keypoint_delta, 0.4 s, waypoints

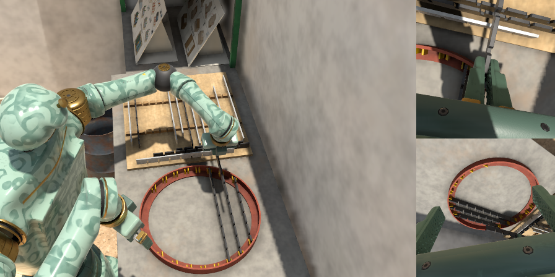R -158 864 501, 14 96 24, -80 -3 60, 110. L 63 1075 932, -5 94 34, 98 -1 18, 5. Base. Camera 1176, 2 74 68, 100 -3 0

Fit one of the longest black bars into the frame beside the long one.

R500500500499500500499500500 L476499351495501497504500500 B500500500
